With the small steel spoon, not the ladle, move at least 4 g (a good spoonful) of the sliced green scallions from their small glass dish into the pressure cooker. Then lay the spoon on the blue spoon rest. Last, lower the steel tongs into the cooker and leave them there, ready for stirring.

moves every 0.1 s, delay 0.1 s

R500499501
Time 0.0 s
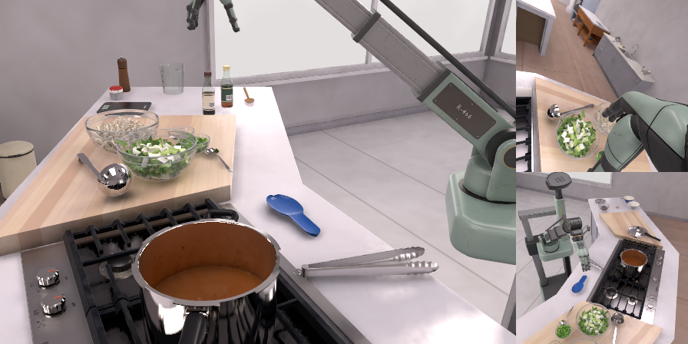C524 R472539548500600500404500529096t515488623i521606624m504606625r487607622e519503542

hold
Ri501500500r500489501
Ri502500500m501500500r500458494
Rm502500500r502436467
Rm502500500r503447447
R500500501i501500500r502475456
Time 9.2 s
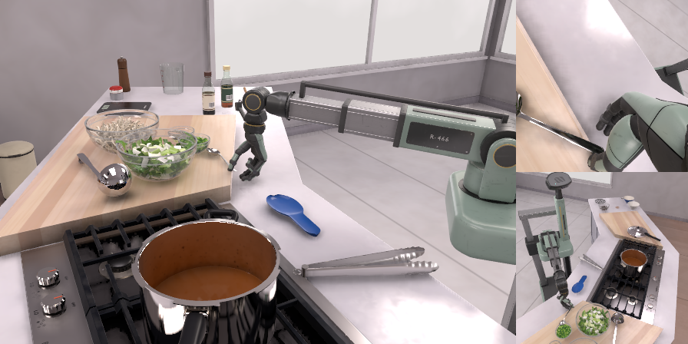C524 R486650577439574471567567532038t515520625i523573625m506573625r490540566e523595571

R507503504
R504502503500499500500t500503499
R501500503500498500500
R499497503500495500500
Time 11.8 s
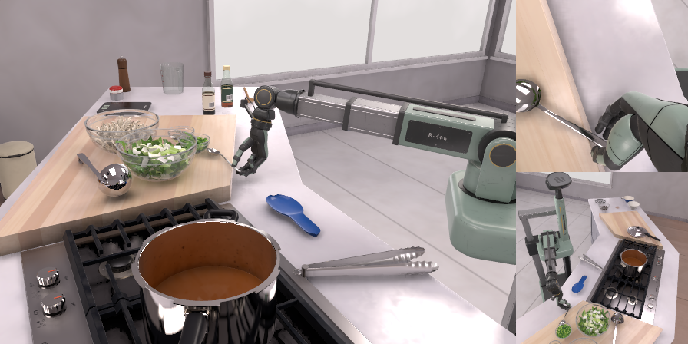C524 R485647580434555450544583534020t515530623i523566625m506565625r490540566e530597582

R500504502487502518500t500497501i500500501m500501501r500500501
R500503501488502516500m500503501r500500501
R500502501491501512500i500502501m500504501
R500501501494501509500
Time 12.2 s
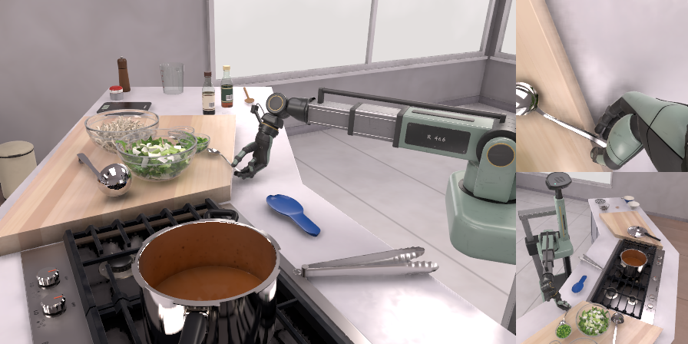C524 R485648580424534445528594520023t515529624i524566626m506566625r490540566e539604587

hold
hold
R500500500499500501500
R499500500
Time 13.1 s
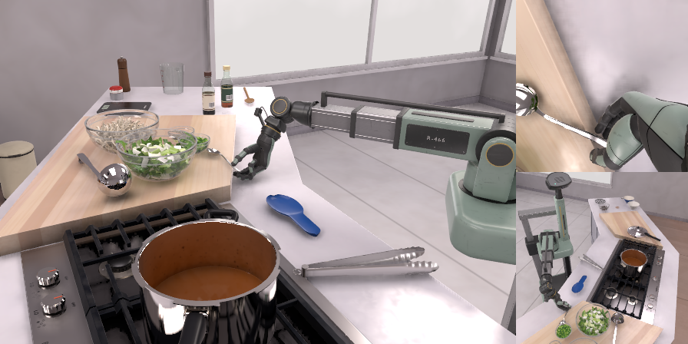C524 R484648580422527444522596516022t515529625i524566625m506566625r490540566e542607589

R501501501498500503500t500506500i500495500m500495500
Rt500505500i500495500m500495500
Rt500505500i500495500m500495500
Rt500505500i500494500m500495500
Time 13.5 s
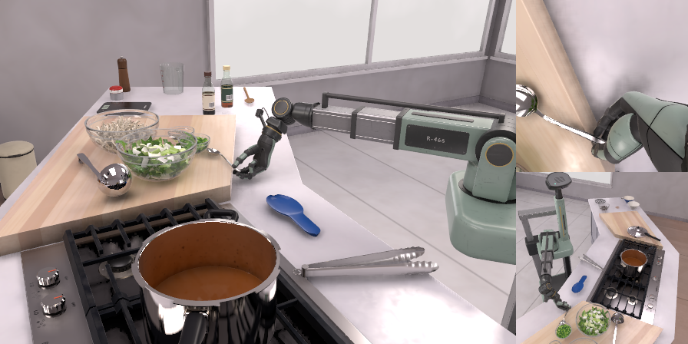C524 R485648580421524443520597514008t515536625i524560626m506559625r490540566e543608590

Rt500505500i500494500m500495500
Rt500501500i500494500m500495500
Ri500494499m500495500
Rt500510497i499496498m500497498
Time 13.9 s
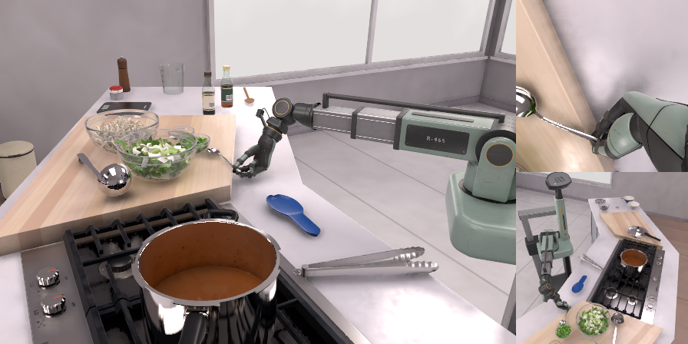C524 R485648580421524443519597514001t515538625i524554626m506554626r490540566e543609590

Rt501518494i499495497m500496497r500500497
Rt502524491i498494497m499493495
R499500499t502519492i499495498m499493496r500500497
R501498497t503520492i498493498m499492496r500500497
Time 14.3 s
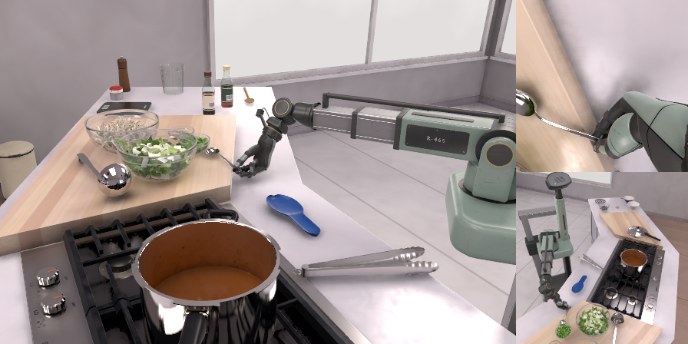C524 R485648580421524443519597514000t515541625i523552625m506554625r490540563e543608589

R503496494t503519492i498493497
R506491491r500500497
R507484490t502513495i499495498m500494497r500501497
R507473491499500501500
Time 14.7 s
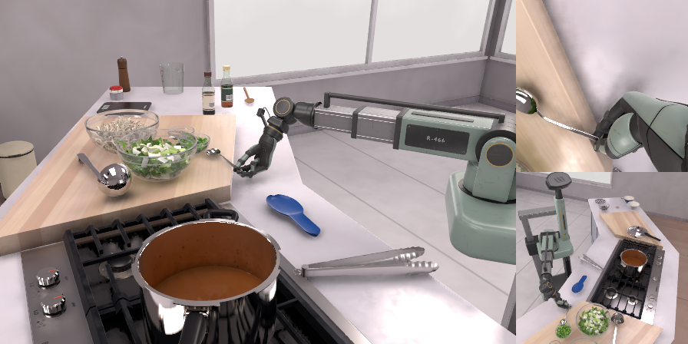C524 R486647578421524443519597514000t515542624i523553625m506554625r490540560e544608588

R505464494r500501497
R503456495498500502500
R500452496497500501500
R493448496493501499500t501514495i498491496m500496498r500501499
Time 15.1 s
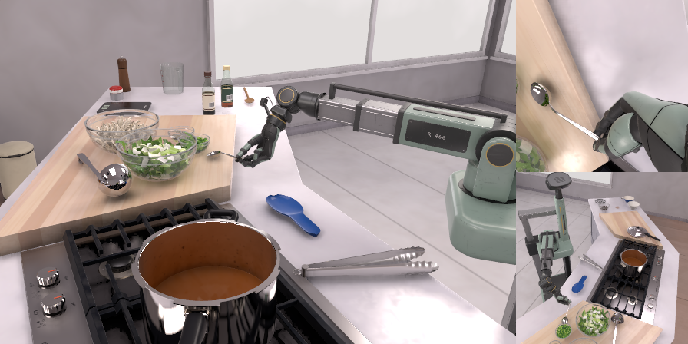C524 R487636576421523443519597513000t516542624i524555626m506552624r490542557e546600586

R485447497488502496500t501515494i498490496
R476448498484503493500t501517493i498489495m500495497r500502499
R471452499481503491500t501518493
R471460500482502491500
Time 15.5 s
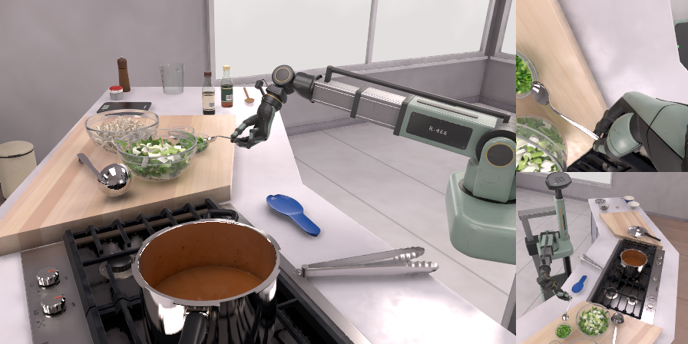C524 R483619575420519443523597500000t516542624i524554625m507552624r490543556e542587588

R475467501485502492500
R481476501489502494500
R487483501492501496500
hold
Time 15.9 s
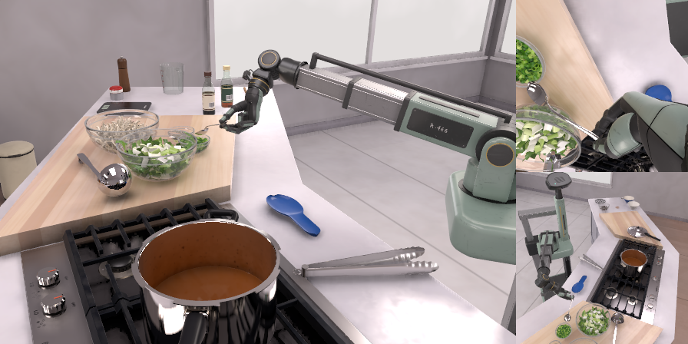C524 R476610575420517442531594485000t516542624i525554625m507553624r490544556e531579594

R496496501
R499498501499500500500
hold
hold
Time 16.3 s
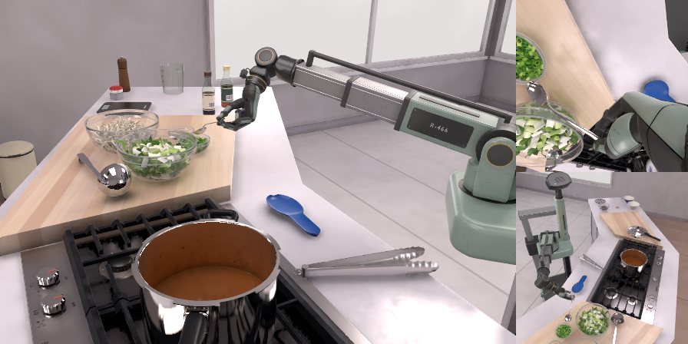C524 R474608575421516441533593481000t516542624i525554625m507553624r490544556e528577595

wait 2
R499500501t502525488i496486494m499491496
R498499502499501499500t502526487i496485493
R497498504497501498500t502527487m498490495
R496496505494502497500i495484493
R495495508492502496500
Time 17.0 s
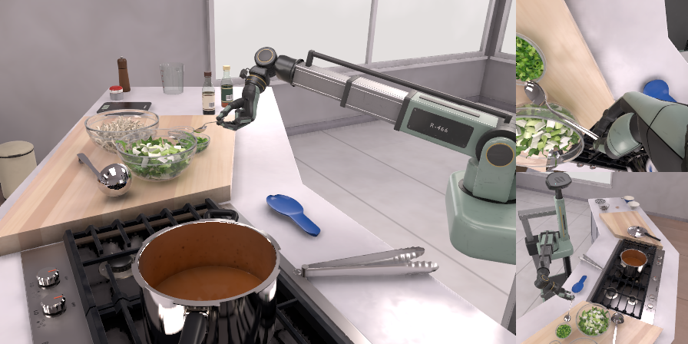C524 R473608575420516442533592481000t516543624i525554625m507553624r490544556e528577596

R493493510490503495500
R491492514488503494500
R489491517486504493500
R488492519484504493500
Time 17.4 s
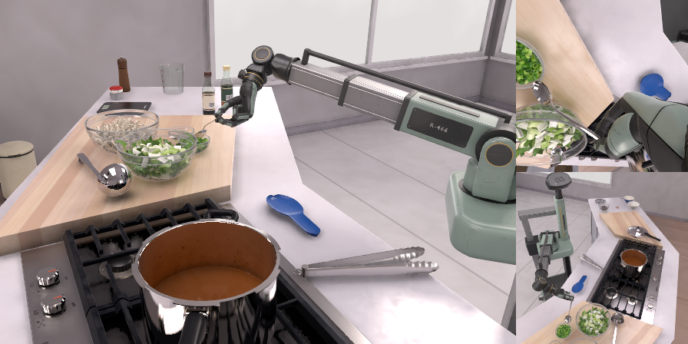C524 R472606578420515442536589472000t515543624i522555626m505552624r490544556e525577601

R487493520484505492500
R488495519485504493500
R490498516487503494500
R493502512490502495500
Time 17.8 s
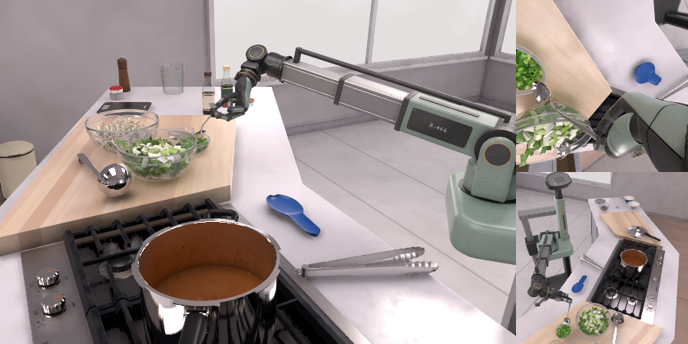C524 R468603584418512444542578454000t515543624i522555625m505552624r490544556e520578610

R496506508492502496500
R498509505494501496500
R498510503495501497500
R498510502496501497500t501523490i498485494m501493497
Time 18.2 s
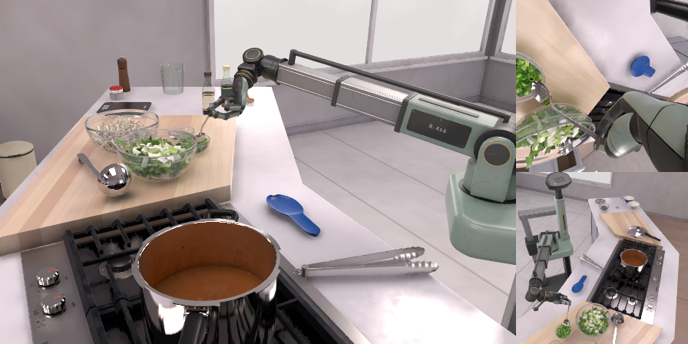C524 R466605587417510445545571445000t515543624i522555625m505552624r490544556e517581615

R498510502496501497500t500518492i499487495m501495498
R499511502496501497500i499488495
R499511502495501497500
R499512502495501497500m499494497
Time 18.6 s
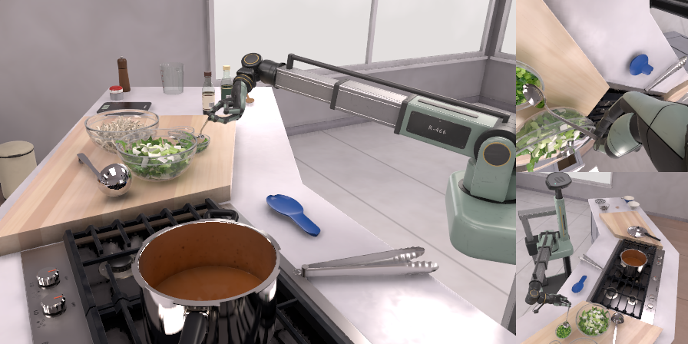C524 R465608588417510445546567442000t515542624i524554625m507553625r490544556e516585616

R498511502496500497500
R498511502496500497500
R498510502496500497500
R499509502
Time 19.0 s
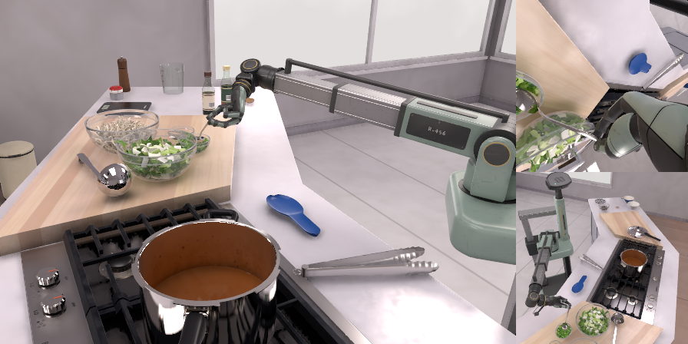C524 R465611588417510445548563439000t514542624i524553625m506554625r490544556e515589618

R499506502497501498500t502519492i498491496m500491496
R500504501
hold
R500501500501500500500
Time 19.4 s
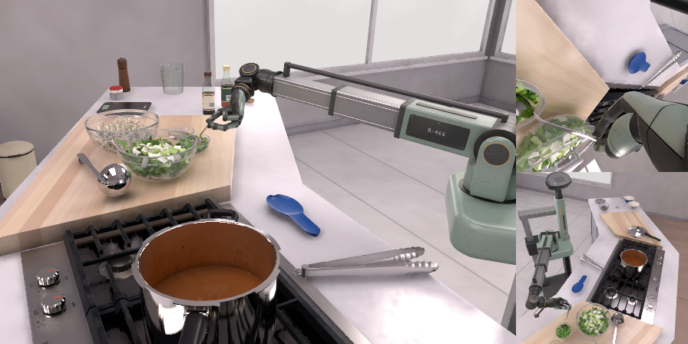C524 R464614589417510445549559436000t514542624i524552625m507555625r490544556e515592619

R500501500502500501500
R500503499504500502500
R501506499505500503500
R501510499507500505500t503519492i497492497m498491495
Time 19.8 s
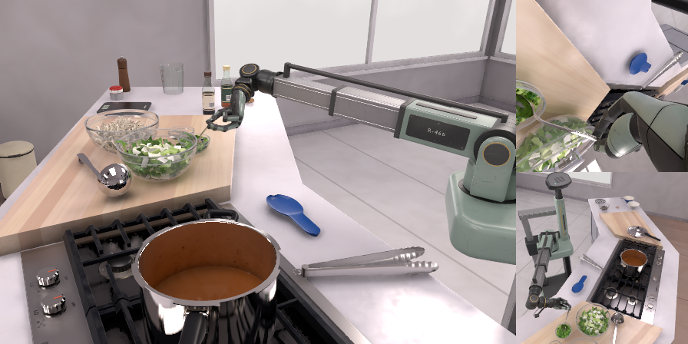C524 R464615589417510446549560437000t514542624i525552625m507555625r490544556e515592618

R501513499509500507500
R501516498512500508500
R502518498514500509500
R502518498516500510500
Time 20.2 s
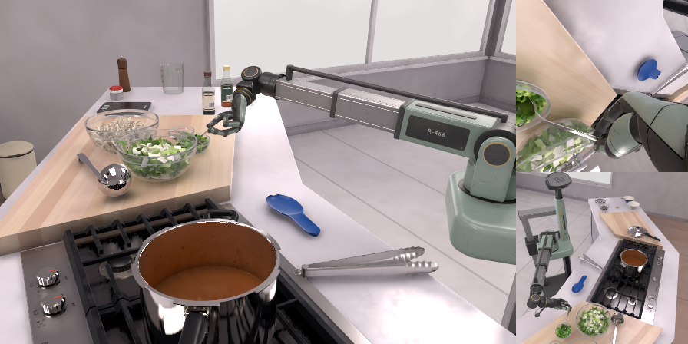C524 R465618589416510446545567442000t514542624i524553625m506555625r490544556e517594616

R502517498517500510500
R501516499517500511500
R501515499517500511500
R502513498517500511500
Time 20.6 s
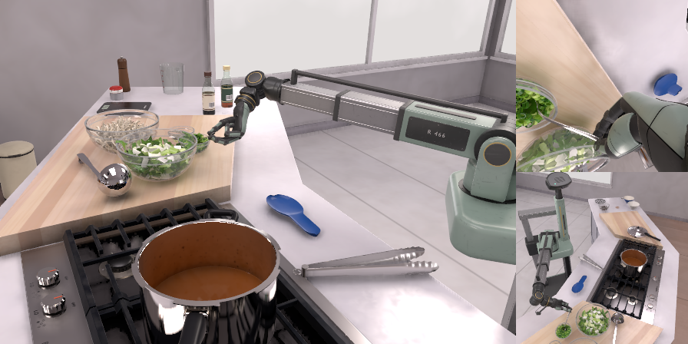C524 R465624588415510448537581454000t514542624i524553625m506554625r490544556e521596610

R503511496517500511500
R503509495517500511500
R503509495517500511500t504519492i498490496
R502509496517500510500
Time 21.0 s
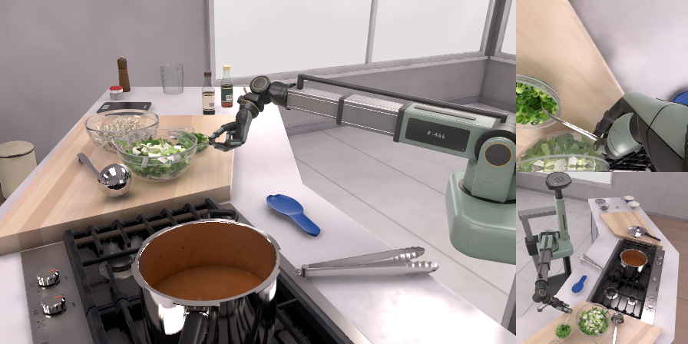C524 R466628587414509450526593472000t515542624i524554625m506554624r490544556e525598604

R502508497516500510500
R502505498514500509500
R502502498512500508500
R502498497511500507500t502520491i496487494m500494497
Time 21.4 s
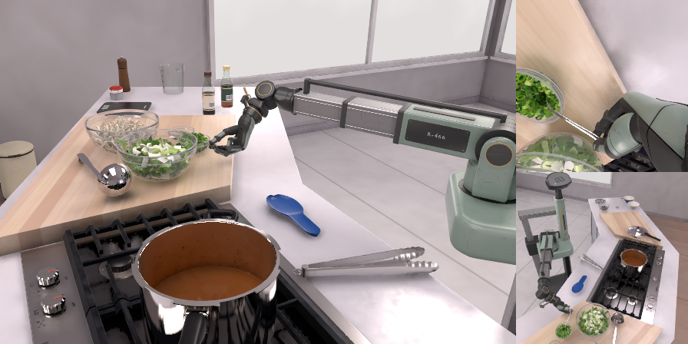C524 R467631586413508451515598489000t516542624i525554626m506553624r490544556e530600598

R502494496510500506500t502523490i496486494m500493497
R503491496510500506500t502526488i496484493m500492496
R503490496510500506500t502526487i496483492m499491495
R503491497510500506500
